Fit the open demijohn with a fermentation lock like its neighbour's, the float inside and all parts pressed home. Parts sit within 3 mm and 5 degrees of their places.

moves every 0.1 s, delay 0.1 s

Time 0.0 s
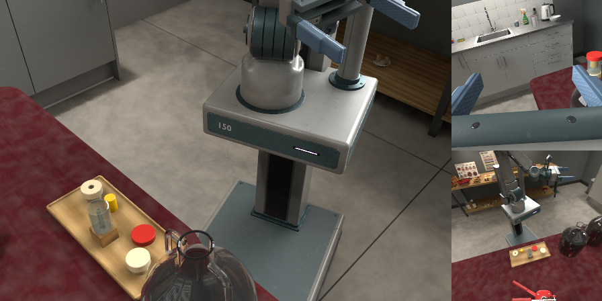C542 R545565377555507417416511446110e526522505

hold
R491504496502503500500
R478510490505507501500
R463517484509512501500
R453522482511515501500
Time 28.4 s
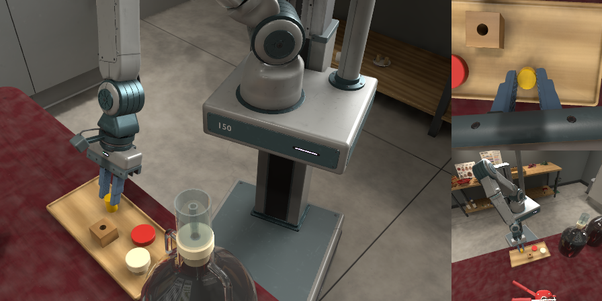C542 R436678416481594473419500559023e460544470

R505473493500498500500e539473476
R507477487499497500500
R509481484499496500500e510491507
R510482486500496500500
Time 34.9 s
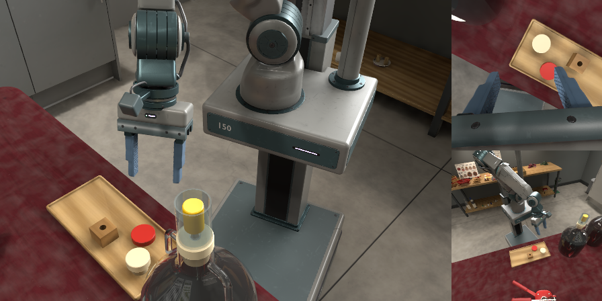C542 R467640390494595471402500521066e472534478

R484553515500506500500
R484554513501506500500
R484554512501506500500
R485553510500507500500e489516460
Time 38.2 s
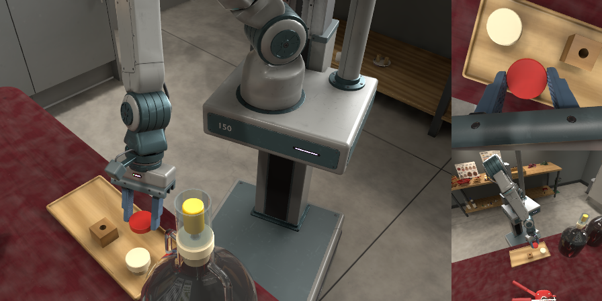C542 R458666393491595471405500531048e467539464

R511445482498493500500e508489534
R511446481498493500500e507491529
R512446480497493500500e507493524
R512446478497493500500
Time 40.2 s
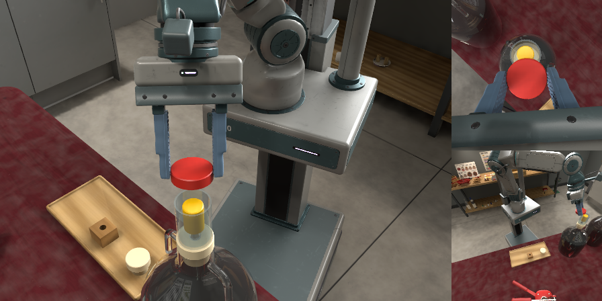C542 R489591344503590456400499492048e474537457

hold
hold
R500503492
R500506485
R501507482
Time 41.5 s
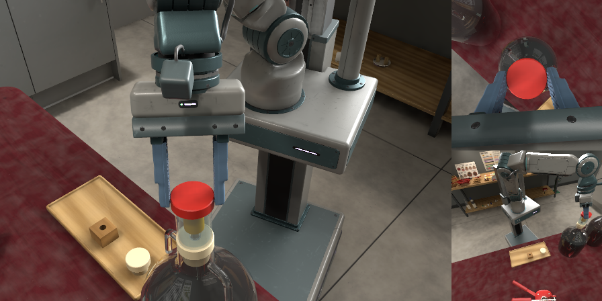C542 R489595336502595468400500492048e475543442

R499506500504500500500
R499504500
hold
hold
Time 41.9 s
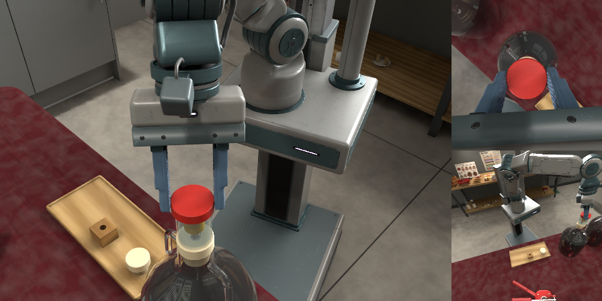C542 R489596336502596472400500492048e475544440

hold
R500500500500500500515
hold
hold
hold
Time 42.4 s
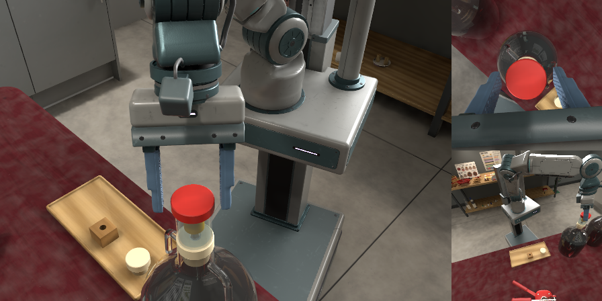C542 R489596336502596472400500492063e475544440

R500498500
R500491498
R500485496500500500496
R501487495
R500494496
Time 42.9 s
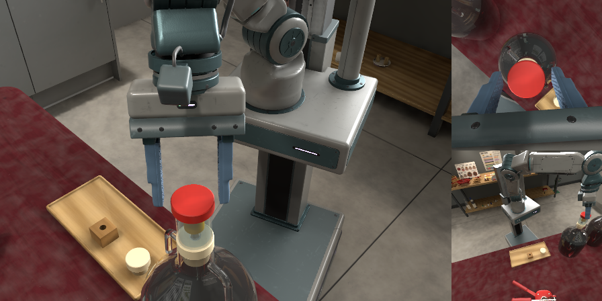C542 R489592335502596472400500492059e476544439

hold
hold
hold
R500500500500500500460
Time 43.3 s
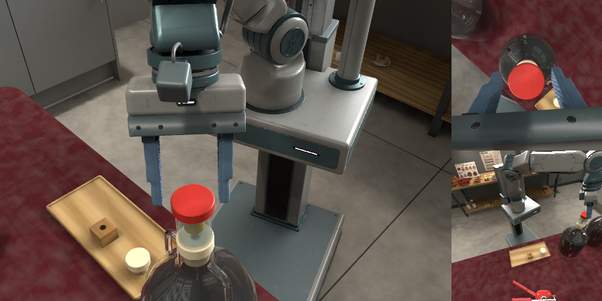C542 R489592334502596472400500492056e476544438

R500500500500500500460
R500500500500500500460
hold
hold
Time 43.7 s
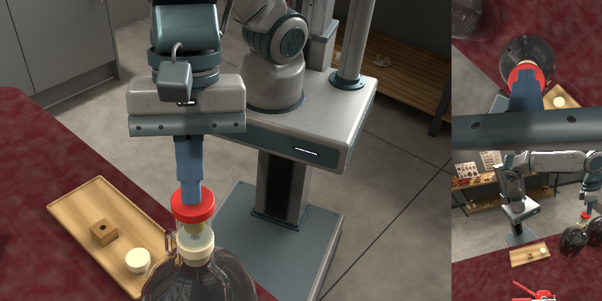C542 R489592334502596472400500492000e476544438

hold
R500502500
R500506500
R500508500
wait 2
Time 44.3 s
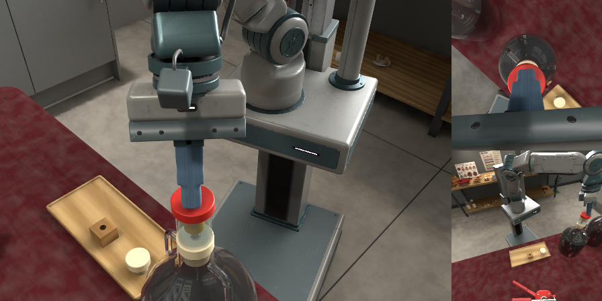C542 R489593334502596472400500492000e476544438

hold
R500509499
R500514498
R500517498
R500519498
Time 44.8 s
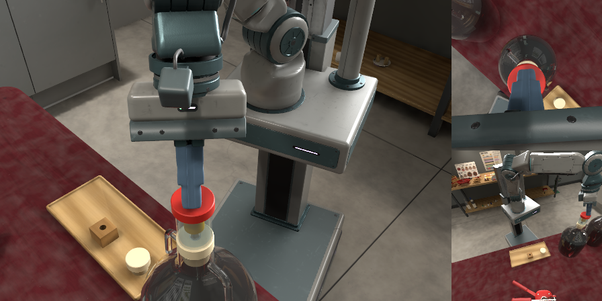C542 R489594334502595470400500492000e476544438

R500519498
R500518498
R500512499
R500506499
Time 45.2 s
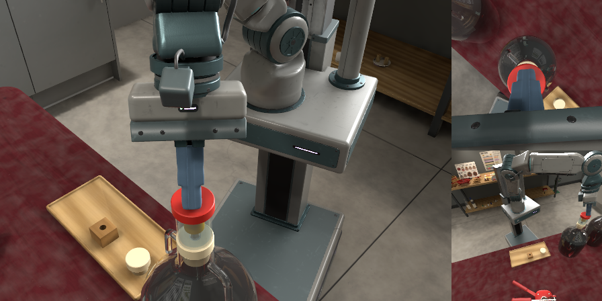C542 R489594334502595470400500492000e476544438

R500504500
hold
hold
R500496500
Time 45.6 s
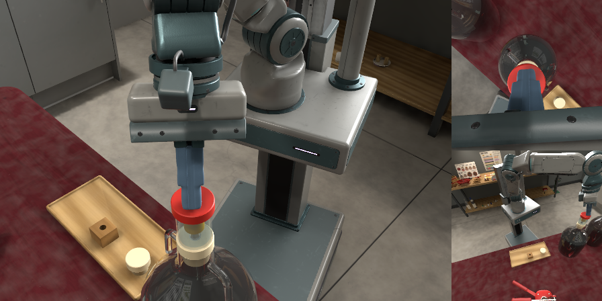C542 R489594334502596471400500492000e476544438

R500486502501500500540
R500471510
R500462522500500500540
R499462531500500500540
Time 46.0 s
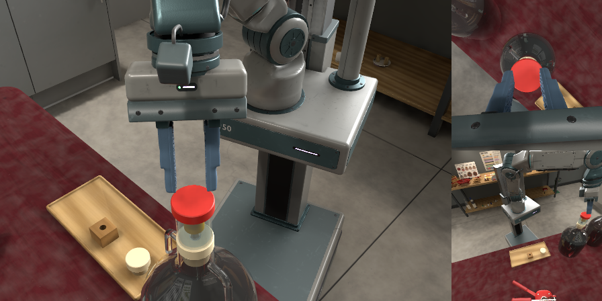C542 R489584338502596472400500492040e478541442

R498469534500500500540
R498479530
R499486524
R499493513
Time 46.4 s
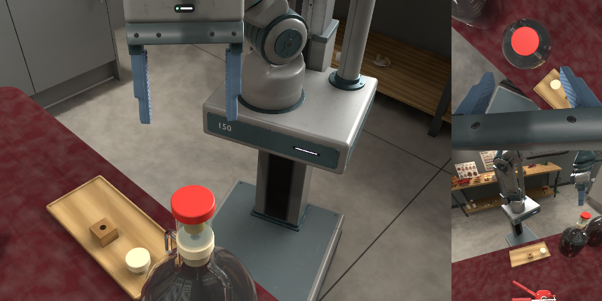C542 R488574351502596471400500492080e480535453

hold
R500500500
hold
hold
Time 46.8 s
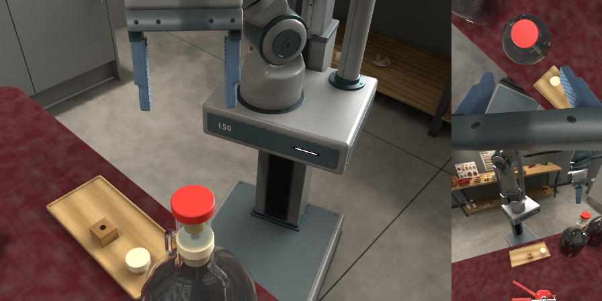C542 R488573352502596472400500492080e480534455

hold
hold
hold
hold
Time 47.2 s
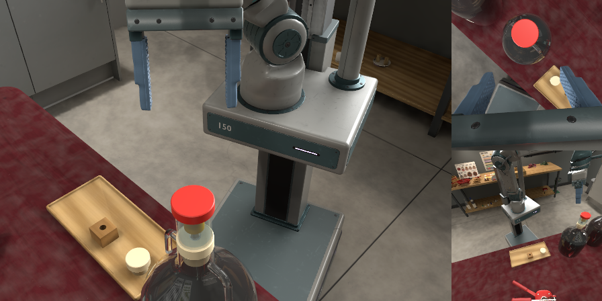C542 R488573352502596472400500492080e480534455

hold
hold
hold
hold
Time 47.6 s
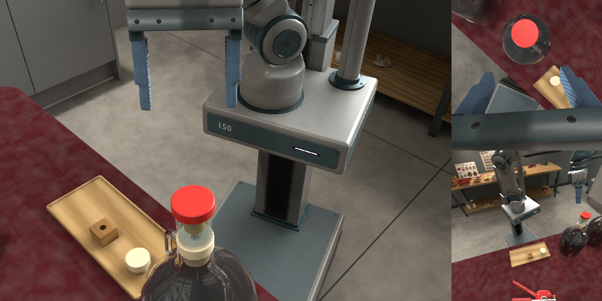C542 R488573352502596472400500492080e480534455

done
